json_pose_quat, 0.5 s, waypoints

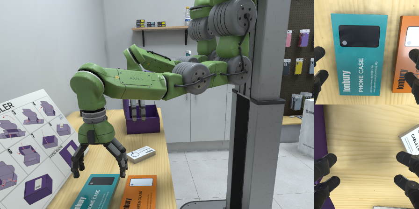R 417 61 123, -1 7 -100, -14 99 7, 79, tips 18 -47 147, 18 48 147, -18 48 147, -18 -48 146. L 506 395 75, -1 -1 -100, -100 8 1, 112, tips 18 64 147, 18 -64 147, -18 -64 147, -18 65 146. Base. Camera 353 932 404, -2 -97 -26, -100 3 -4
{"right": {"position": [0.417, 0.061, 0.123], "rotation": [0.001, 0.071, -0.997, -0.036], "gripper": 0.079, "thumb": [0.018, -0.047, 0.147], "index": [0.018, 0.048, 0.147], "middle": [-0.018, 0.048, 0.147], "ring": [-0.018, -0.048, 0.146]}, "left": {"position": [0.506, 0.395, 0.075], "rotation": [0.005, 0.678, -0.735, 0.001], "gripper": 0.112, "thumb": [0.018, 0.064, 0.147], "index": [0.018, -0.064, 0.147], "middle": [-0.018, -0.064, 0.147], "ring": [-0.018, 0.065, 0.146]}, "base": [0.000, 0.000, 0.000]}

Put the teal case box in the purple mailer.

{"right": {"position": [0.417, 0.062, 0.123], "rotation": [0.002, 0.071, -0.997, -0.036], "gripper": 0.080, "thumb": [0.018, -0.048, 0.147], "index": [0.018, 0.048, 0.146], "middle": [-0.018, 0.047, 0.146]}, "left": {"position": [0.522, 0.421, 0.018], "rotation": [0.000, 0.678, -0.735, 0.001], "gripper": 0.108, "thumb": [0.018, 0.061, 0.147], "index": [0.018, -0.062, 0.147], "middle": [-0.018, -0.063, 0.147], "ring": [-0.018, 0.061, 0.147]}}
